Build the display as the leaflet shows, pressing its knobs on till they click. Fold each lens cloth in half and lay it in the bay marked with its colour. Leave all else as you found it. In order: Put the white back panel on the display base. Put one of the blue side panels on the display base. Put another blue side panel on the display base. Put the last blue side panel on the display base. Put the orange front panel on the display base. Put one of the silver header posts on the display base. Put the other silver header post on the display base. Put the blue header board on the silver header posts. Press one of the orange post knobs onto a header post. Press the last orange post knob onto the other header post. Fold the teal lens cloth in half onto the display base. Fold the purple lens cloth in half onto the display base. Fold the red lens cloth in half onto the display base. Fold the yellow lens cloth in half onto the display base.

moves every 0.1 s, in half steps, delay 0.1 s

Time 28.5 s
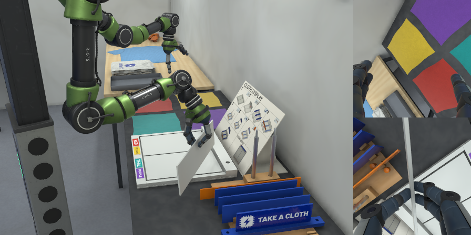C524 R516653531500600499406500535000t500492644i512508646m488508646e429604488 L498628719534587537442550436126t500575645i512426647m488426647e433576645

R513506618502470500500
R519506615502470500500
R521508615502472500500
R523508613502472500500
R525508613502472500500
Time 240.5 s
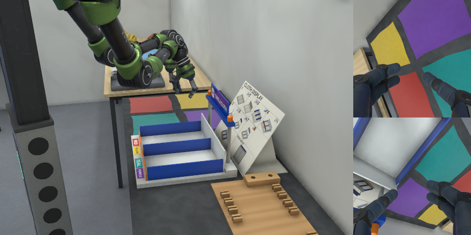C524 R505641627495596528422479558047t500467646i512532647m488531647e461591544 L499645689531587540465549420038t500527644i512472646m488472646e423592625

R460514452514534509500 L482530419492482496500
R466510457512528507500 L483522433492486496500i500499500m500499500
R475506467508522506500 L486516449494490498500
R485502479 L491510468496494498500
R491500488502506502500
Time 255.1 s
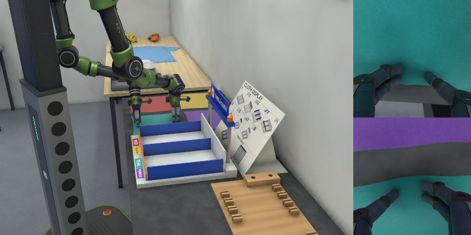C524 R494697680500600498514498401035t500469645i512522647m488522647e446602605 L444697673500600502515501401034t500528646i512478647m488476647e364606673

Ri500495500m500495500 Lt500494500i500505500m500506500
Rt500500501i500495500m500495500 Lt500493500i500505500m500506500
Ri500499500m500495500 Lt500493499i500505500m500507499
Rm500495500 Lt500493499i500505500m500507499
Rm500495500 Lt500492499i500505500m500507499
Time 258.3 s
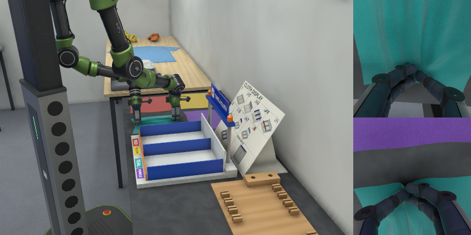C524 R494697680500600498514498401000t500486643i512499642m488498644e446602605 L444697672501600501515501401000t500513647i512499647m488499647e364606673

R496488498 L498490502
R496482498 L500484500t500474485
R496476498 L500478498500500500500
R496472498 L500472498
R498470498 L498470498
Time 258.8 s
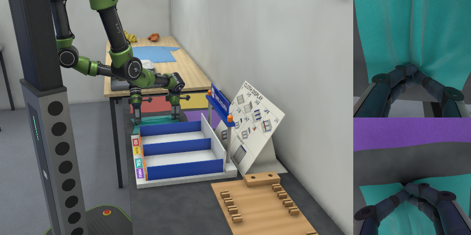C524 R493695680500600498514498401000t500487643i512499642m488498645e445602604 L444695673500600502515502401000t500511645i512499647m488500647e363606673

R498468500 L498468500
R500466500 L498468500
R500466500 L498466500
R498466498 L498466500
R498468498 L498468498
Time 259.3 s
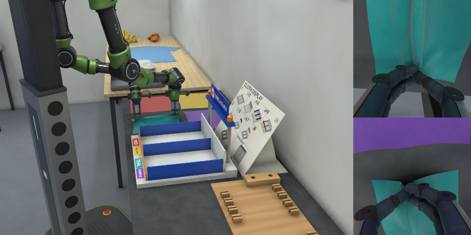C524 R493688680500600498514498401000t500487643i512499642m488498645e443603601 L444688673500600502515502401000t500511645i512499647m488500647e361606672

R498476498 L498476498
hold
hold
hold
hold
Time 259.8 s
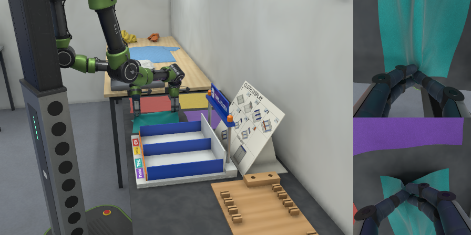C524 R493684680500600498514498401000t500487643i512499642m488498645e442603600 L444684673500600502515502401000t500511645i512499647m488500647e360606672

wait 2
R498488500 L498490500
R500478500 L500480500
R500464500 L500464500
R502452500 L500454498
R502442498 L502442498
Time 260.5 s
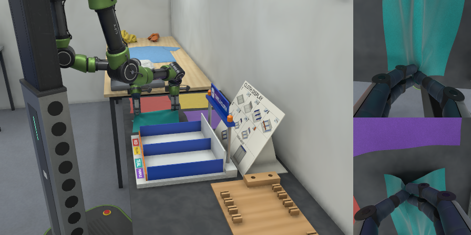C524 R493681680500600498514498401000t500487643i512499642m488498645e442604600 L444681673500600502515502401000t500511645i512499647m488500646e359606672

R502434498 L502434498
R502430494500500498500 L504430496
R504428492502498494500 L506428492
R505430488502498490500 L507430486
R507430484501498488500 L509432480500498500500
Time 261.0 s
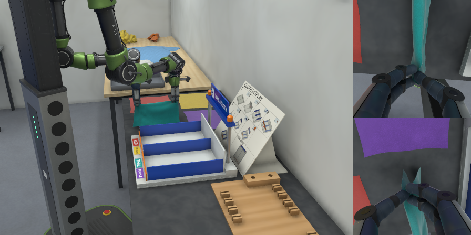C524 R494668680502600498514498401000t500487643i512499642m488498645e440604598 L445668673500600502515502401000t500511645i512499647m488500646e358605672

R509432482501498486500 L511434476
R509434480501498486500 L513434475
R509438480501498486500 L511438476500498502500
R509444480501498486500 L511444478
R507454484501498488500 L507454482
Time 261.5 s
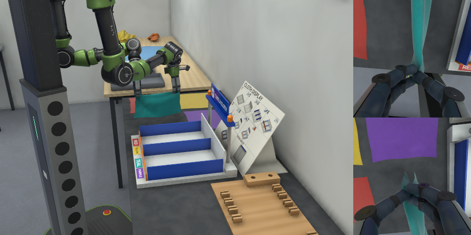C524 R496654676511599500516498401000t500487643i512499642m488498645e437605594 L448654668500600502516502401000t500511645i512499647m488500646e360606672

R505464488502498490500 L505464484
R502478492
hold
L500496498
hold
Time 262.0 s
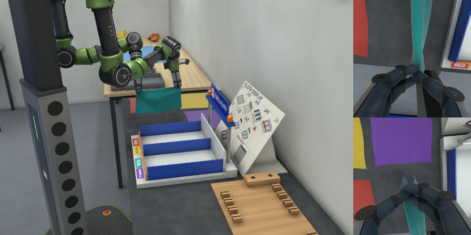C524 R498647674517598501517498401000t500487643i512499642m488498645e435605592 L449647665499600502516502401000t500511645i512499647m488500646e362606673

hold
hold
hold
hold
hold
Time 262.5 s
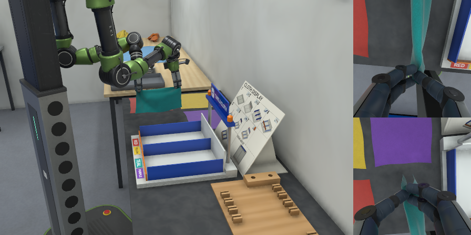C524 R498647674517598501517498401000t500487643i512499642m488498645e435605592 L449647665499600502516502401000t500511645i512499647m488500646e362606673

hold
hold
hold
hold
hold
B498496500
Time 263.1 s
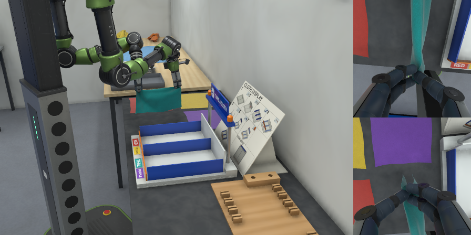C524 R498647674517598501517498401000t500487643i512499642m488498645e435605592 L449647665499600502516502401000t500511645i512499647m488500646e362606673

B494487500
B488476500
B483466500
B478457500
B475450500
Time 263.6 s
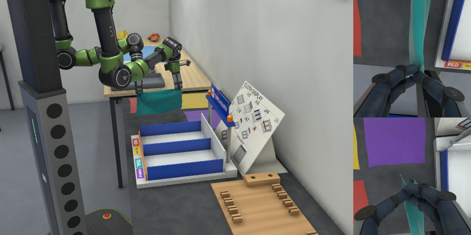C524 R500647665517598501517497401000t500487643i512499642m488498645e437605581 L451647656500600501516501401000t500511645i512499647m488500646e364606662

B472446500
B471443500
B471443500
B473445500
B474448499
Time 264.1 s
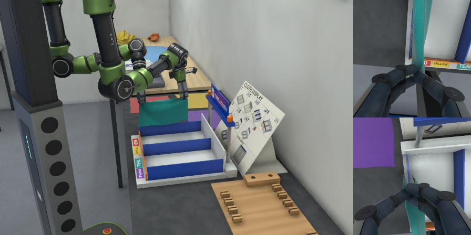C524 R506647631517598501517498401000t500487643i512499642m488498645e443605549 L457647622499600502516502401000t500511645i512499647m488500646e370606630

B476453499
B480461500
R496498502 B485470500
B490480500
L494500508 B495491500
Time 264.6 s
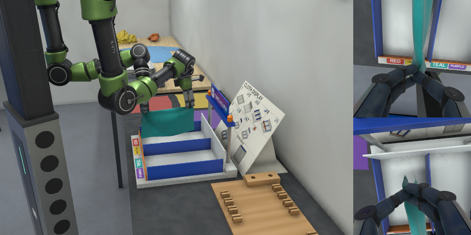C524 R511647604517598502517499401000t500487643i512499642m488498645e448605523 L463647596499600502516502401000t500511645i512499647m488500646e375606604

hold
hold
hold
hold
hold
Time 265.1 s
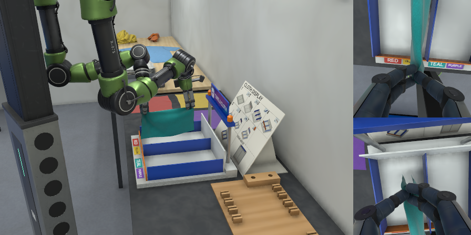C524 R511647603517598501517498401000t500487643i512499642m488498645e448605521 L462647595499600502516502401000t500511645i512499647m488500646e375606601

hold
hold
hold
hold
hold
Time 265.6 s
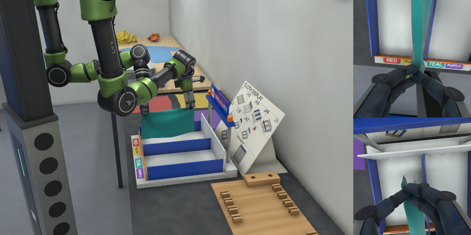C524 R512647602517598501517498401000t500487643i512499642m488498645e448605520 L463647594499600502516502401000t500511645i512499647m488500646e375606601

hold
hold
hold
hold
hold
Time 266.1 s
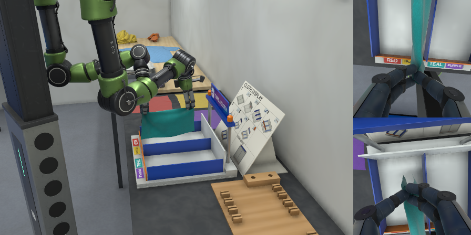C524 R512647602517598501517498401000t500487643i512499642m488498645e448605520 L463647594499600502516502401000t500511645i512499647m488500646e375606601

R500502504 L500502506
R503504512500500498500 L501504516
R505510520502500496500 L503510528
R507514526502500494500 L506514536500498500500
R509522528502500492500 L508522540
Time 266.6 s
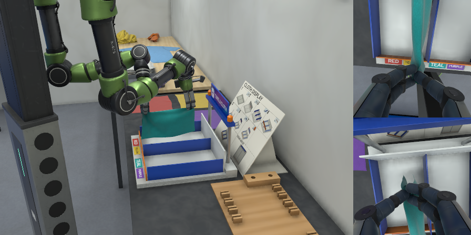C524 R512648604518598501517498401000t500487643i512499642m488498645e449605521 L463648596499600502516502401000t500511645i512499647m488500646e376606601

R509532526502500492500 L508530538
R509540514 L507540522
R506546498 L504546502
R505544478 L503544482
R504538464 L503538468
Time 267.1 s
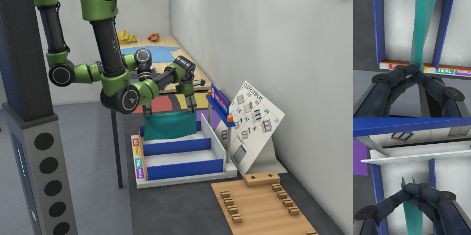C524 R514655608522597502517498401000t500487643i512499642m488498645e450605523 L465655602499600501517502401000t500511645i512499647m488500646e378606602

R504526456 L506528458
R506518452 L506518452
R506512450 L508512450
R508508452 L506508450
R506508450 L508508450
